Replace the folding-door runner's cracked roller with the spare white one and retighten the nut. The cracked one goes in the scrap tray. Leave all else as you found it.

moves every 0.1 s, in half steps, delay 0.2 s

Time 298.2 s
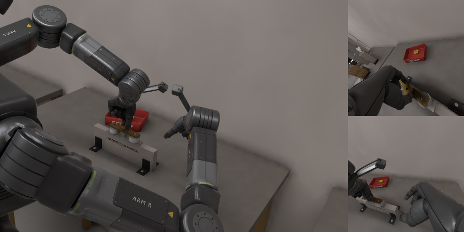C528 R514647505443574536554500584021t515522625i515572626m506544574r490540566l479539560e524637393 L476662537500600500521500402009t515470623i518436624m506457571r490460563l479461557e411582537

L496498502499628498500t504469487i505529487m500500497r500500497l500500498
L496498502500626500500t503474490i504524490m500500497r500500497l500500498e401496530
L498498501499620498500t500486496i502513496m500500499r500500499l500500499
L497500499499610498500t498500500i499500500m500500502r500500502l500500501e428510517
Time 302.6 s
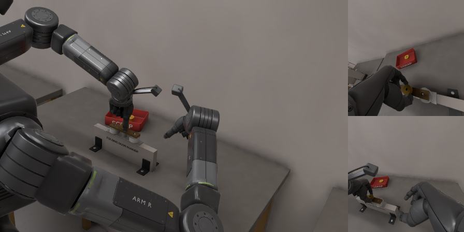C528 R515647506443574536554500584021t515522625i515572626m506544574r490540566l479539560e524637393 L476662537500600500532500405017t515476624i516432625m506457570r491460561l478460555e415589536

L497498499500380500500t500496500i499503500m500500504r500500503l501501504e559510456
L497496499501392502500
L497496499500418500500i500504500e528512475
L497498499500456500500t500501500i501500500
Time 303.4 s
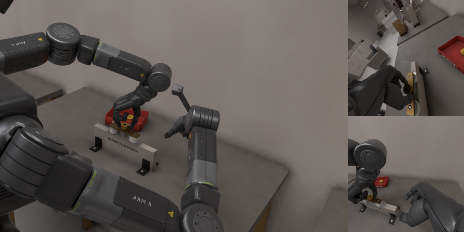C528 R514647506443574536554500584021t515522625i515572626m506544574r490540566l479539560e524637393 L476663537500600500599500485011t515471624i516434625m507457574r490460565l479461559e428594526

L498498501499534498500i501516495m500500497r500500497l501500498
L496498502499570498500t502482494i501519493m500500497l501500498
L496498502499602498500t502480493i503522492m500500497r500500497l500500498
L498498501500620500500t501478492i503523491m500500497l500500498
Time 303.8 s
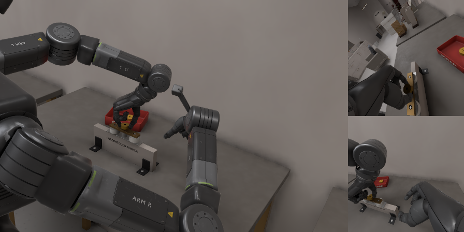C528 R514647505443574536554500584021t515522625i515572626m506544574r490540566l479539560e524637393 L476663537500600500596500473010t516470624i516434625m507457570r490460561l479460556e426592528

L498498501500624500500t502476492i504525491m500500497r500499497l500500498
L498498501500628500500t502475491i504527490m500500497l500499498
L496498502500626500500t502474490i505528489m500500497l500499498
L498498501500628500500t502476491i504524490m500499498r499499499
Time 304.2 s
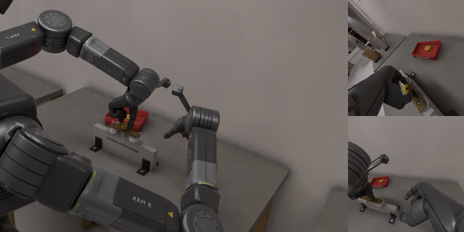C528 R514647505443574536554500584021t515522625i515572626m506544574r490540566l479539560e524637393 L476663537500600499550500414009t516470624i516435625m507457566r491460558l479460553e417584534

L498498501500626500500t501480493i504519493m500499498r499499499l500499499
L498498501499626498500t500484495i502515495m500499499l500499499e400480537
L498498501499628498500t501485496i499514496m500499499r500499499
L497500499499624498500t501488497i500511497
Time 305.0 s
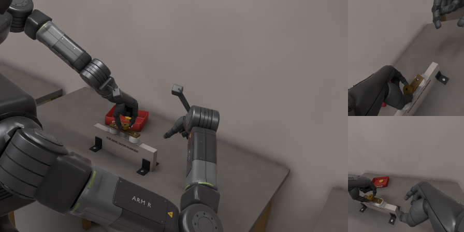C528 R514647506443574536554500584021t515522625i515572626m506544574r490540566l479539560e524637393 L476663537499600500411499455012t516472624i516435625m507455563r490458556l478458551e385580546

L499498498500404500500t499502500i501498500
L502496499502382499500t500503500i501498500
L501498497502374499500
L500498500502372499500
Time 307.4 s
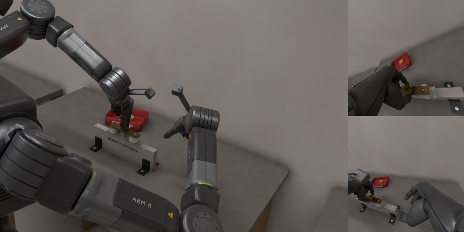C528 R514647506443574536554500584021t515522625i515572626m506544574r490540566l479539560e524637393 L476663537500600500469500405010t515471624i515437625m507456567r491460559l479460554e400579541

L497498499499616498500t499497499i500503499m500500501r500500501l500500501e416512523
L499500498499594498500t498500500i500500499e442522517
L499500498499528498500t498501500e473536513
L499498498500458500500t498502500i500499500
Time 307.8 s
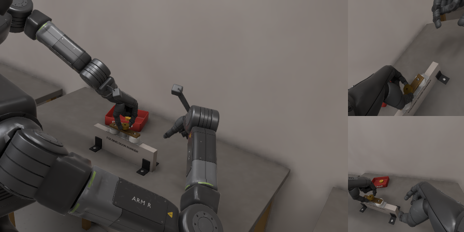C528 R514647506443574536554500584021t515522625i515572626m506544574r490540566l479539560e524637393 L476663537500600500411500455011t517472624i515435625m507456566r491460558l479460553e384580546

L499498498500404500500t499502500
L502498499500382500500t500504500i500497500
L501498497500374500500t500503500i500497500
L499498498502370499500
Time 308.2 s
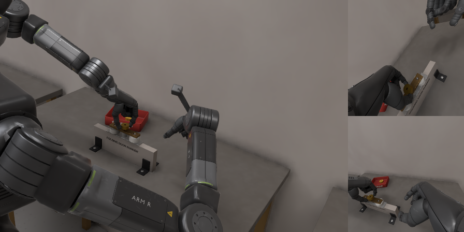C528 R514647506443574536554500584021t515522625i515572626m506544574r490540566l479539560e524637393 L476663537500600499426499432015t515474624i515433625m507456566r491460559l479460554e391585545

L497498499503372501500t500501500i500499500m500500503r500500502l500500502e607512460
L497498499501372502500m500500505l501502503e604508453
L499496498501372502500m499500506
L498498496500370500500i500499500m499500502r500500502l500501503
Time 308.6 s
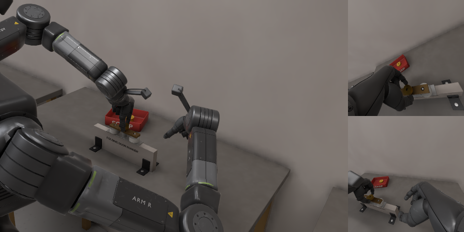C528 R514647506443574536554500584021t515522625i515572626m506544574r490540566l479539560e524637393 L476663537501600500500500400018t515477624i515430625m507456568r491460560l479460555e409587539

L498498496500372500500m500500502l500500502
L497498499498374501500t500498500i500502500m500500502r499500505l500499503e560526458
L496498500498386501500t500496500i500504500
L497496499500408500500t500496500e540504468
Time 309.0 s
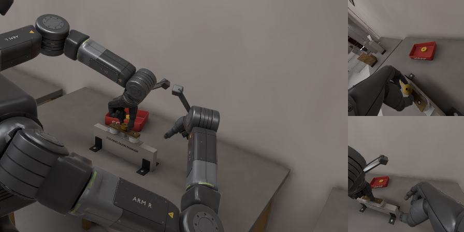C528 R515647505443574536554500584021t515522625i515572626m506544574r490540566l479539560e524637393 L476663537501600500575500434019t515477624i515429625m506456572r491460563l479462558e423593531

L497498499500474500500t500496500i500504500m500500501
L498498501502542499500t500497499i500505499
L496498500500596500500t501485496i502517495m500500498r500499498l500500498
L496498500500618500500t503472489i505530488m500500497r500500497l500500497
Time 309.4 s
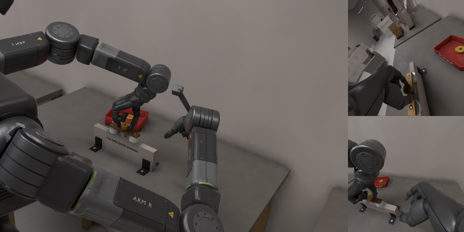C528 R515647506443574536554500584021t515522625i515572626m506544574r490540566l479539560e524637393 L476663537500600500596500471013t515472624i515432626m506457574r490460566l479461560e426591528

L496498502500626500500t503468486i506533485m500500497l501500497
L498498501500626500500t503468486m500500497r500500497l501499497
L498496501500626500500t503470488i506530487m500500497r500500497
L498498501500628500500t503473490i505527489m500500497l500500498
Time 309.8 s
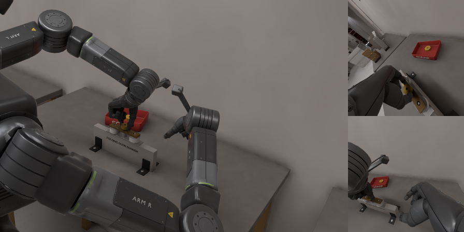C528 R514647505443574536554500584021t515522625i515572626m506544574r490540566l479539560e524637393 L476663537500600500550500413009t516470623i515435625m506457571r490460563l479461557e417583533

L498498501499628498500t502478493i504523492m500500497r500500497l500500498
L498498501499626498500t502483495i503517495m500500497l500500498
L498498501499626498500t501487496i502513496m500500497r500499497l500499498
L497498499500626500500t501491498i501508498
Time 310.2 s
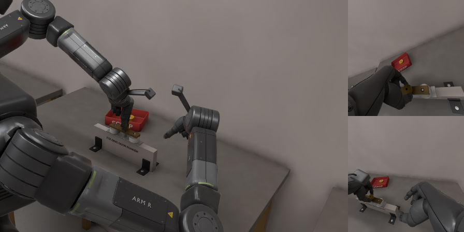C528 R514647506443574536553500584021t515522625i515572626m506544574r490540566l479539560e524637393 L476663537500600500469500405009t515471624i515436625m507456567r490460560l479460554e400579541

L497498499500616500500t500497499i500503499m500500501r500500501l500500501e414516524
L498498501500600500500t499500500i500500499
L498498501499562498500t499501500i500499500m500500502
Lt499502500
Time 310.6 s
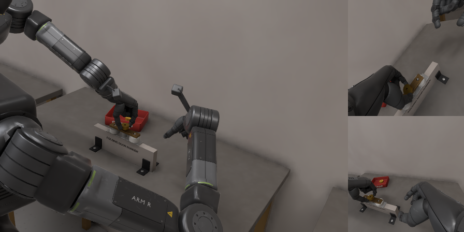C528 R514647506443574536554500584021t515522625i515572626m506544574r490540566l479539560e524637393 L476663537499600500411499455011t516471624i515434625m507457566r490460559l478459553e384581546

Lt499502500i500498500
Lt499504500i500497500
L500500500t500503500
L499500498500482500500t500503500i500499500m500500502r500500502l500500501e498520505
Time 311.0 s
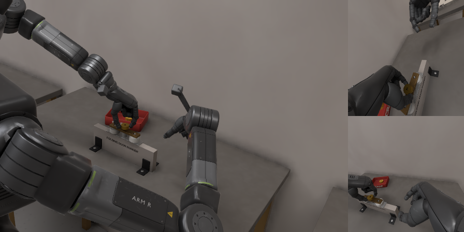C528 R514647506443574536554500584021t515522625i515572626m506544574r490540566l479539560e524637393 L476663537500600500404500473015t515474624i515432625m507457567r490460560l478460554e383580546

L499500498500448500500m500500505r500500503l500500502
L499498498500412500500m500500505r500500504l500500503
L499496498500390500500i500499500m500500502r500499503l500500502
L501496497502378499500m500500502r500500502l500500502
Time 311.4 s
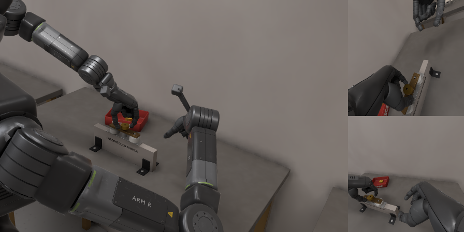C528 R514647506443574536554500584021t515522625i515572626m506544574r490540566l479539560e524637393 L476663537500600499411499454019t515477624i515430625m507457570r490460562l478460556e385584546

L501496497502372499500m500500502r500500502
L499498498503370501500
L497498499501372502500l501501502e605510456
L497498499501372502500
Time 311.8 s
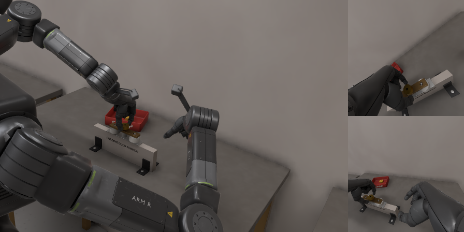C528 R514647506443574536554500584021t515522625i515572626m506544574r490540566l479539560e524637393 L476663537501600499470500405019t515477624i515429625m507457573r490460565l478460558e402586542

L499496498501372502500m499500501l501501501
L498498496501372502500
L496498497500372500500e568528456
L497498499500380500500t500496500i500504500
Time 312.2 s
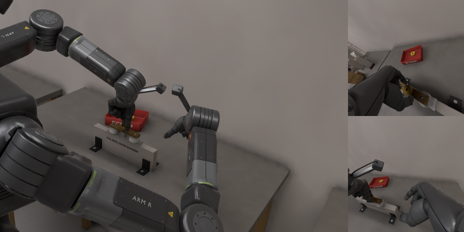C528 R514647506443574536554500584021t515522625i515572626m506544574r490540566l479539560e524637393 L476663537500600500551500414019t515477624i515429625m506457574r490460566l479461559e419591534

L497496499500390500500e546508462
L497498499500438500500t500496500i500504500
L496496502500510500500t500497500i500504500
L496498502499574498500t501492498i501509498m500499499r500500499
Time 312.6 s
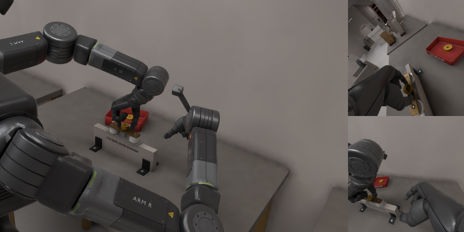C528 R515647506443574536554500584021t515522625i515572626m506544574r490540566l479539560e524637393 L476663537500600500596500473015t515474624i515432625m506457574r490460566l479461559e427593527

L496498502500610500500t502479493i503523492m500500497r500500497l500500498
L496498500500622500500t503470488i505531486
L498498501500628500500t503470488i506531487m500500497r500500497l501500497
L498498501500626500500t503468486i506532485m500500497r500500497
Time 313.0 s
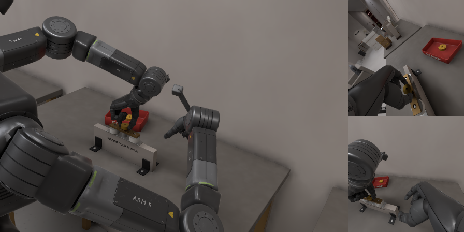C528 R514647505443574536553500584021t515522625i515572626m506544574r490540566l479539560e524637393 L476663537500600500574500433009t516470623i515435625m506457572r490460564l479461558e421587531

L498498501500626500500i505531486m500500497l501499498
L498498501500626500500t503472489i505527489m500500497r500500497l500500498
L496498502499626498500t503477491i504523491m500500497l500500498
L496498502499628498500t502480493i503520493m500500497r500500497l500500498
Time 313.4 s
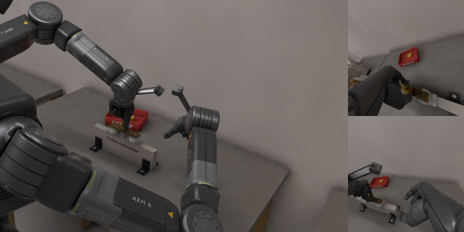C528 R514647505443574536554500584021t515522625i515572626m506544574r490540566l479539560e524637393 L476663537500600500500500400009t515470624i515436625m506457569r490460561l479460555e408581538

L496498502499626498500t502484495i503516495m500500497l500499498
L498498501500620500500t500492498i501508498m500500499r500500499l500500499e410512525
L497498499500610500500t499500500i500501500m500500502r500500501l500500501
Lt499501500i500499500m500500502e455522513
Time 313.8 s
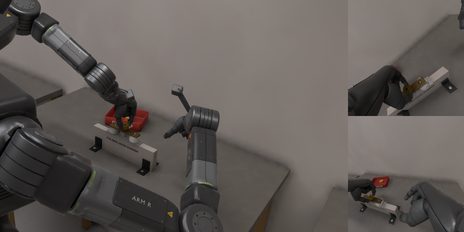C528 R514647506443574536554500584021t515522625i515572626m506544574r490540566l479539560e524637393 L476663537500600500426500433010t516471624i515435625m506457565r491460558l479460553e388580545

L498498501499492498500t499501500e486530509
L500500500499426498500t499502500i500499500
L500498500499390498500t500502500i500498500
L502498499500376500500t500503500
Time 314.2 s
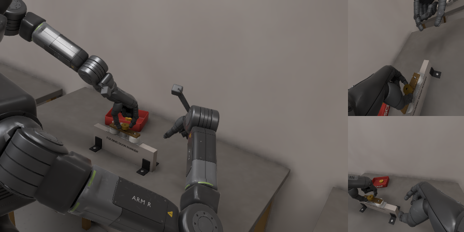C528 R514647506443574536554500584021t515522625i515572626m506544574r490540566l479539560e524637393 L476663537500600500411500455013t515472624i515433625m506457567r491460559l479460554e385585547

L500498500500370500500m500500501r500500501
L500498500501370502500i500501500
L497498499501370502500t500502500i500501500m500500502r500500502l500500502e609506454
L499498498501370502500i500499500m500501503r500499503l500501504
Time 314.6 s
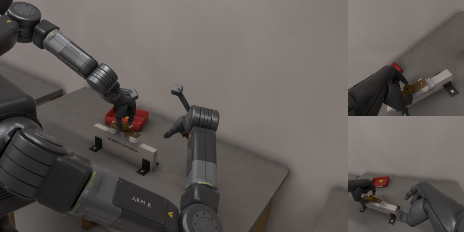C528 R514647506443574536554500584021t515522625i515572626m506544574r490540566l479539560e524637393 L476663537501600499469499405016t515475624i515431625m506457567r491460560l479460554e402587542

L497498499501370502500m500501504r499499503
L496498497501370502500r499499503
L496498497500372500500m500500502r500500502l501500502e570526456
L497498499500380500500t500496500i500504500m500499503r500500503e557512457
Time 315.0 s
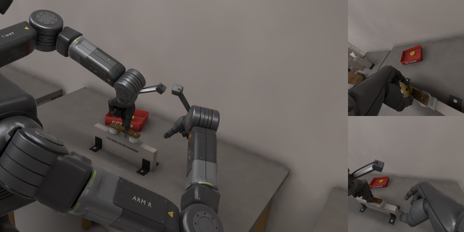C528 R515647505443574536554500584021t515522625i515572626m506544574r490540566l479539560e524637393 L476663537500600500551499414018t515477624i515430625m506458571r490459563l478461558e418591534

L498496501500388500500e546510462
L497496499500436500500i500504500m500499502
L497500499500508500500t500497501i500503500m500499501
L497498499500574500500t501497500i501505499
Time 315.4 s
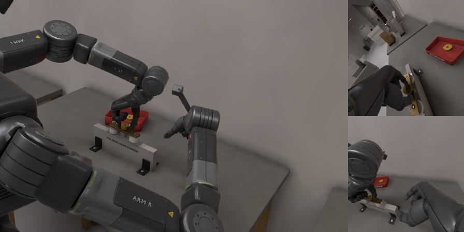C528 R515647506443574536554500584021t515522625i515572626m506544574r490540566l479539560e524637393 L476663537500600500596500473014t515474624i515432625m506457573r490459566l479461559e427594527

L496496502500610500500t502485496i503517495m500500498r500500498l500500498e464452522
L496498500500624500500t502481493i503522492m500500497r500500497
L498498501500628500500t501481493i503522492m500500497l501500497e439458536
L498496501500628500500t501479493i503522492m500500497r500500497
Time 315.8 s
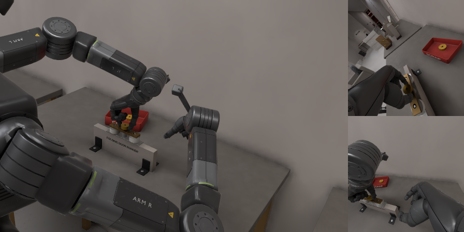C528 R514647505443574536554500584021t515522625i515572626m506544574r490540566l479539560e524637393 L476663537500600500574500433010t516471624i516434625m506457573r490459565l479461559e422587531

L498496501500626500500t501477492i504524491m500500497r500500497l501499497
L498496501499626498500t502479493i504521492m500500497
L497498499499626498500t502484495i503516495m500500497r500500497l500500498
L497498499499626498500m500500497l500500498
